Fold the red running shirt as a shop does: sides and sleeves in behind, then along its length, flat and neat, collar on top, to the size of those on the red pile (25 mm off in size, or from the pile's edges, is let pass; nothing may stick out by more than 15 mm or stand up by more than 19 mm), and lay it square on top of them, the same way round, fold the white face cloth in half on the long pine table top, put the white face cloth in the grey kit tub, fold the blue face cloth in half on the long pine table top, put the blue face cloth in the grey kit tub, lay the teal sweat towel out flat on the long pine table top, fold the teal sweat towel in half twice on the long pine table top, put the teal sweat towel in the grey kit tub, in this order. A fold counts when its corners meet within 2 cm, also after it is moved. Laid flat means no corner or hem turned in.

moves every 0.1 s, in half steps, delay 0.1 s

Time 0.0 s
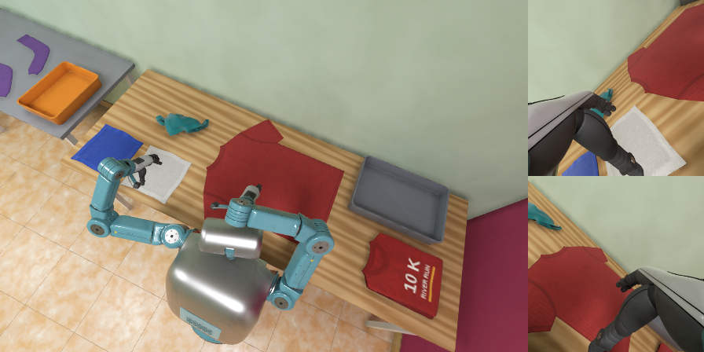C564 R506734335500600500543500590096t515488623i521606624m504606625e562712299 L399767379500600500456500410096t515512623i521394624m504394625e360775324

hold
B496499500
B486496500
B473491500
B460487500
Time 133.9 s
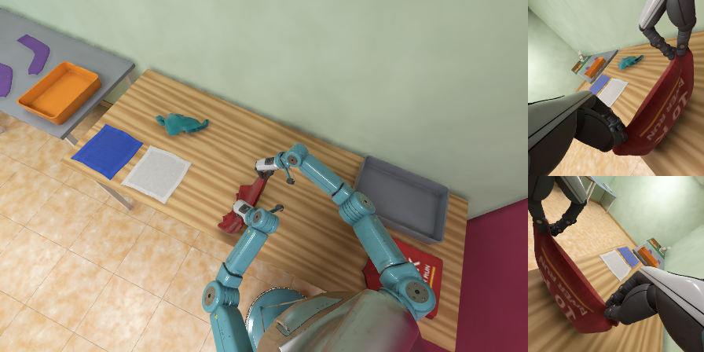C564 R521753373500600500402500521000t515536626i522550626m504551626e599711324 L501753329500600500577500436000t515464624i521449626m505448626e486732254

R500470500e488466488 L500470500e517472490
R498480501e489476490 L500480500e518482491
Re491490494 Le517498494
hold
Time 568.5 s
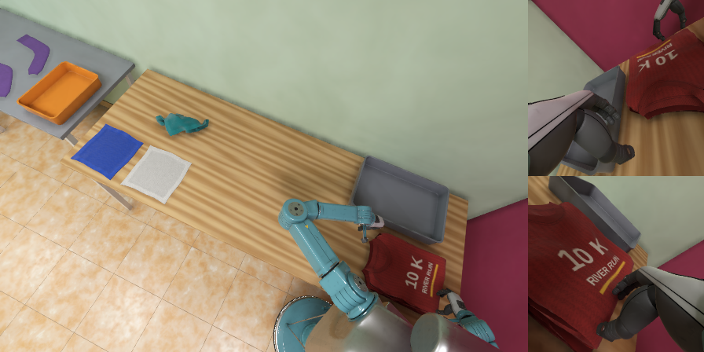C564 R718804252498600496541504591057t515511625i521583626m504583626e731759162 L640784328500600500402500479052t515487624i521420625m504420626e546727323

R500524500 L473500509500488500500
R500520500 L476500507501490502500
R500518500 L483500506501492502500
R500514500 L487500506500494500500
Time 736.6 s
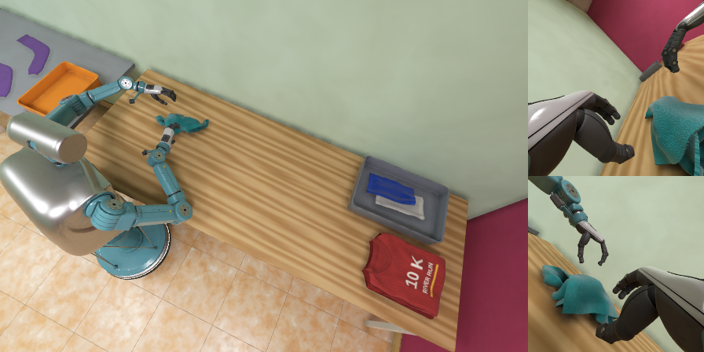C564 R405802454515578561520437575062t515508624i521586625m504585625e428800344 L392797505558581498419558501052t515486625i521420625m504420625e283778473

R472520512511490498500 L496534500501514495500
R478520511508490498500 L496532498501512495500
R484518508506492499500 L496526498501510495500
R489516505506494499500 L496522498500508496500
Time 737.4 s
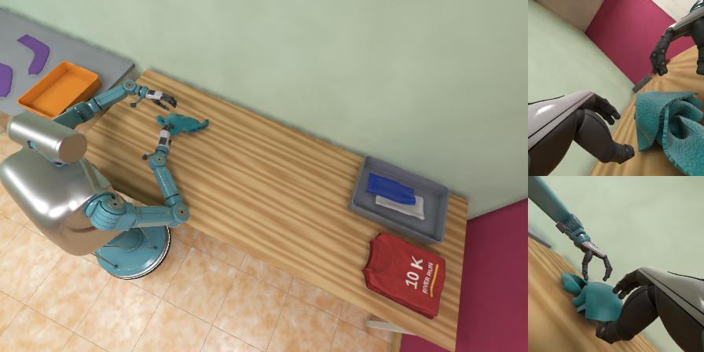C564 R398809458510571570510430570062t515508624i521586625m504585625e423805343 L391807504563577490424564513052t515486625i521420625m504420625e290786469

hold
hold
hold
hold
R498500501e518482506
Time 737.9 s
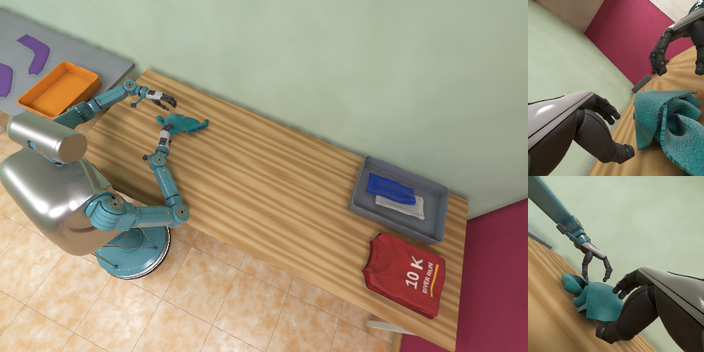C564 R398809458510571570509429570062t515508624i521586625m504585625e423805342 L391808504563577489424564513052t515486625i521420625m504420625e290786468

Re535464511
Re543454516
Re541452517
Re537448519
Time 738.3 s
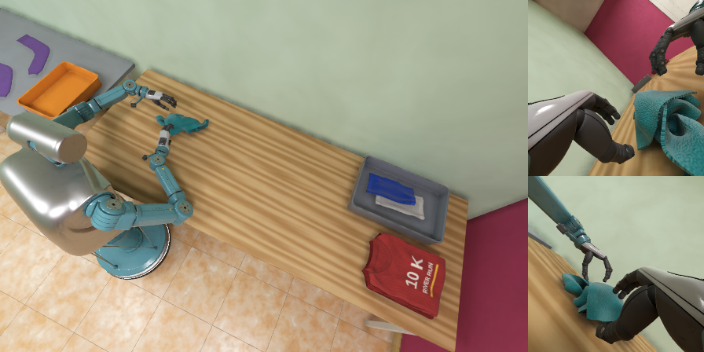C564 R397809458510571570509429570062t515508624i521586625m504585625e428799345 L391808504563577489424564513052t515486625i521420625m504420625e290786468

R502500499e532452518
Re518472510
hold
hold
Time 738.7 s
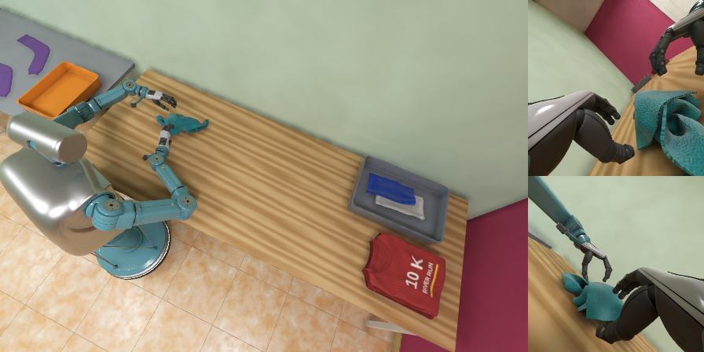C564 R398809458510570570510429570062t515508624i521586625m504585625e434790348 L391808504563577489424564513052t515486625i521420625m504420625e290786468

R498500501t500503500i500496500m500498500 L500502500t500497500i500502500m500502500
R498502501t500506500i500494500m500495500 L502504499t500494500i500508500m500508500
R497506502 L501508497i500510500m500510500
R495508503500502500500t500505500i500495500m500495500 L501510497501502502500t500495500i500505500m500505500
R491508505i500498500m500499500 L502512499t500496500i500504500m500504500
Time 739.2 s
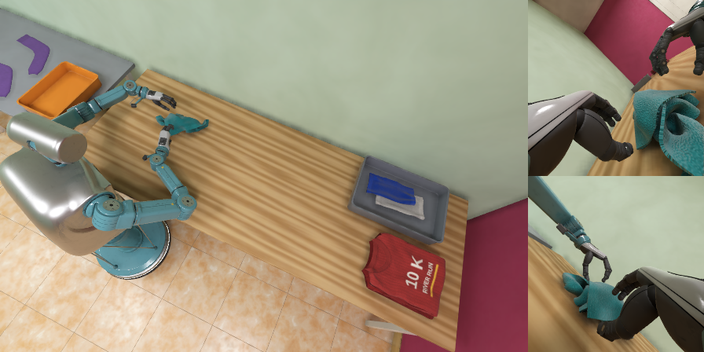C564 R397810458510571570509429570053t515513624i521581625m504581625e434791348 L391809504563577489424564513040t515482625i521426625m504426625e290786468

R491510505500502500500t501511499i499492500m500497500 L503514498499502503500t500496500m500502500
R492512507500504500500t500501500i500499500m500499500 L505518497500502504500m500501500
R491514508t500509499i500494500m500496500 L507518496500502504500t500491498i499507499m500504499
R491512508500504500500t499496500i500503500m500500501 L507518496502502503500t500499500i499500500m500501500
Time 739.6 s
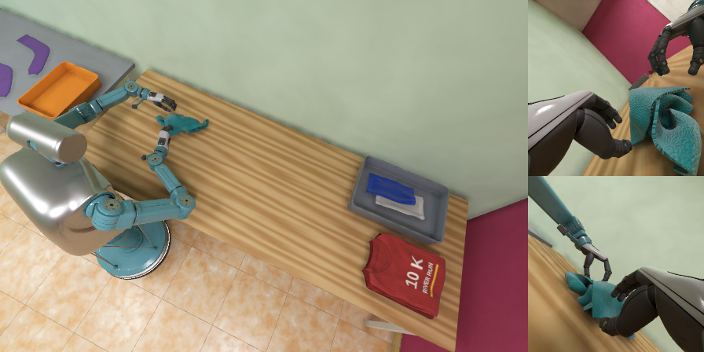C564 R396812459511571570511429570041t516520624i521575625m504578625e432793350 L391812504561578488423562515033t515478625i521430625m504430625e292786468

R492512507 L506518494502504503500i500499500m500499500
R494510509498504501500m500501500 L506516494500504504500
R495510508 L509512495
R495508508500504500500 L509510495500502504500i500499500
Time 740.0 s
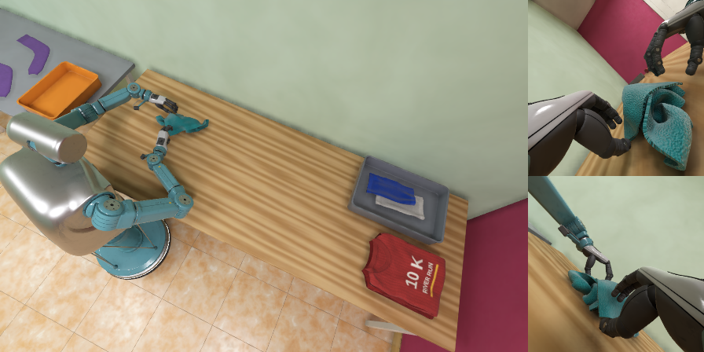C564 R394814461513571569513429570045t515517624i521577625m504578626e429795352 L392815502559580488422560517030t515476624i521431625m504430625e295787467

R496506509500504500500 L510508494
R499504510500504500500 L511508495502504503500
R500504512500504500500 L512508497502504503500
R503504512500504500500 L514504496500504504500
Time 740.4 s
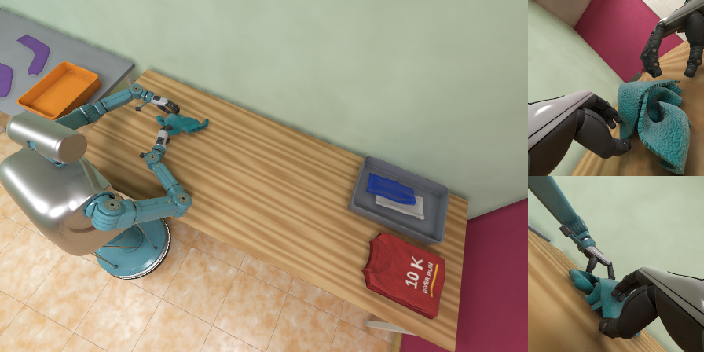C564 R393816463515571569515430570046t515516624i521578625m504578625e427796354 L394818501557581487421558519031t515476625i521430625m504430625e298786467

R504504514500504500500 L513504494500504504500
R504502514 L514504496
R503500512e500494512 L512504497
R503500512 L511502495
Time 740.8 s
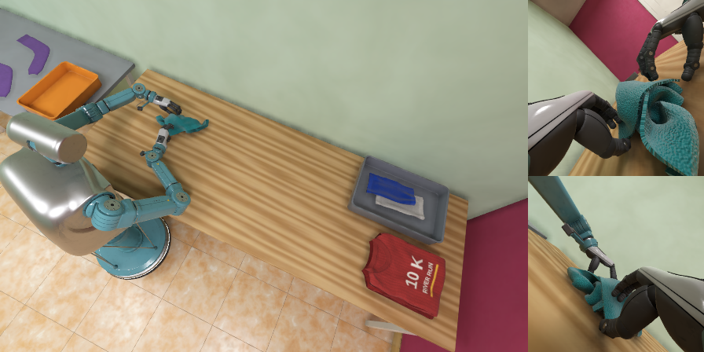C564 R394816465516571568517430569046t515517624i521578625m504578625e425797356 L397818501554583486420556521031t515476624i521430625m504430625e302785467

R503500510 L510502497
R502502508
R503500505 L504502500t499502500
R502500503
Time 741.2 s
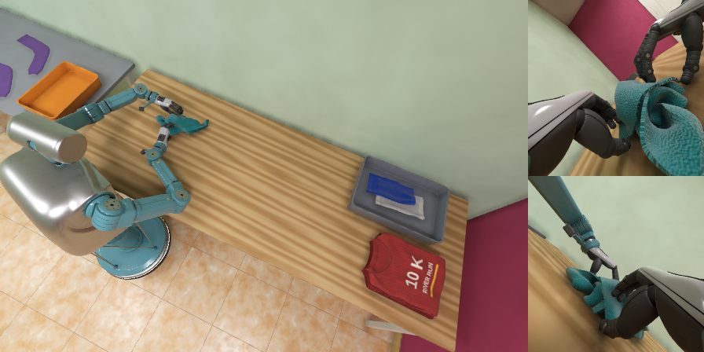C564 R395816467516571568517430569046t515517624i521578625m504578625e425796357 L399818500554583486420556521030t515475624i521430625m504430625e303784467

Lt499503500
R501500502 L502502499
hold
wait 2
R500502500498500501500 L503504501501500502500
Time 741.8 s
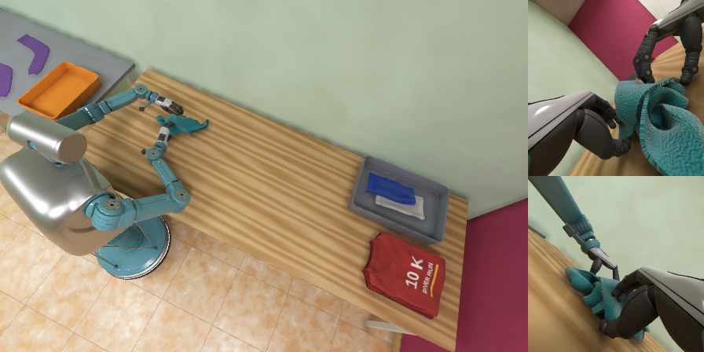C564 R395816468516571568517430569046t515516624i521578625m504578625e425795358 L399818500554583486420556521031t515476624i521430625m504430625e303784467

R499502498497500502500 L503504501501500506500
R500500496492500502500 L503504498503500512500t500503501
R501500495489500502500 L503504498505500516500
R503500493485500502500t501499501 L503504498505500520500e506474510
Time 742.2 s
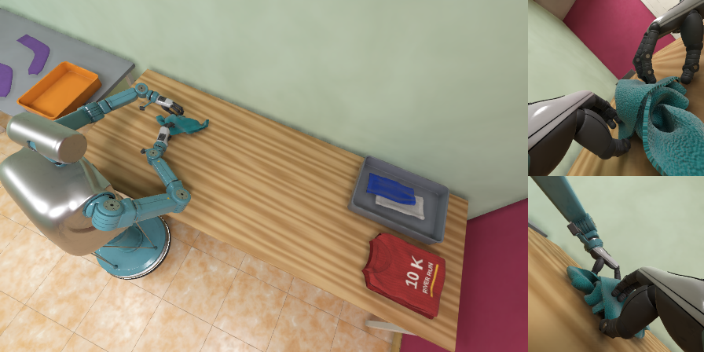C564 R395816467516573566517432571046t515517624i521578625m504578625e425795358 L399818500550585487417552522031t515476624i521430625m504430625e304783468

R503502493483500503500 L504506500505500523500
R503504493483500503500t500499500 L504506500506500525500
R501504495481500504500 L505506497508500525500t500504501
R502504496480500505500 L503506498507500524500
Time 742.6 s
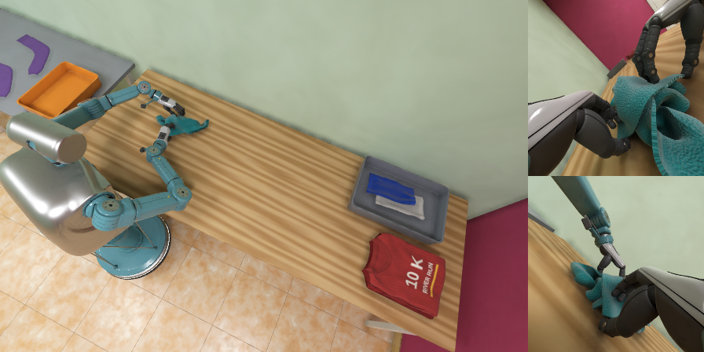C564 R395817466514581557519442579045t516518624i521578625m504578625e427791359 L400819500534594491410535524030t515475624i521430625m504430625e307778469

R502502499478500506500 L503506498506500525500t500505501
R503504501478500506500 L503506498506500525500
R503504501478500506500t499497500 L503506498506500522500t501506500
R503504501480500505500e506472522 L503508498505500520500
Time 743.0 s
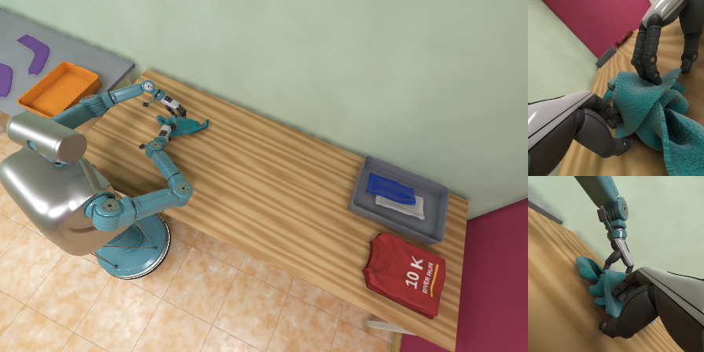C564 R395818465510590543521455587045t515517624i521578625m504578625e429786362 L400820499517598496405518525031t515476625i521430625m504430625e311772470

R502504503481500504500 L502508499504500519500
R502504503486500504500t500497501 L502506499504500514500
R501504502491500501500 L500504500502500508500t500502501
Rt500496501 Lt500498500
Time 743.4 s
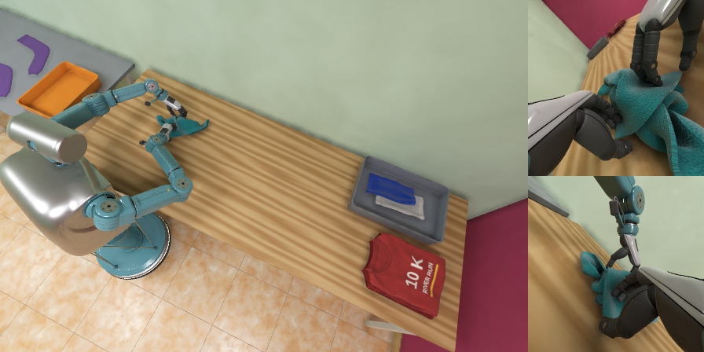C564 R396818465507594532522467592046t515517624i521578625m504578625e430782366 L400820499506600499404506525035t516480624i521430625m504430625e316769469

L500506500t500496500
R500502500500500500500 Lm500501501
Li500501501
Ri500500501
R500504500500502500500t500504500i500495500m500495500 L500506500501500502500t499495500i500505500m500505500
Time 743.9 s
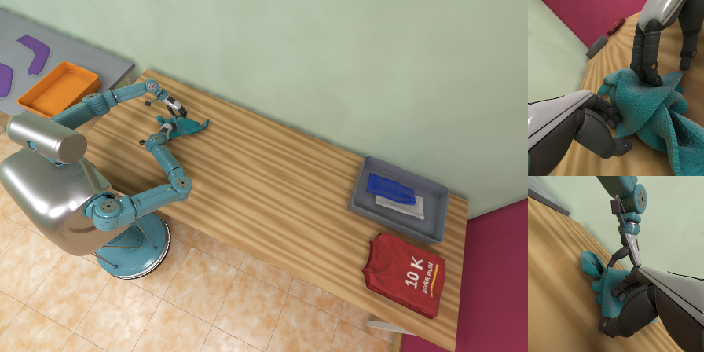C564 R396818465507595531522468592046t515516625i521578625m504578625e430781367 L400820499506600499403506525031t516477625i521430626m504430626e317769469

R497506499502504499500t500505500 L500506500501500506500i500507500m500506500
R496506498504506500500i500494500m500495500 L502506499t500495500m500507500
R496504498506508499500t500505500i500495500m500495500 L503508498t500495500i500507500m500506500
R496504498506510499500t501505500i500495500m500495500 L503508498t500495499i500507499m500507499
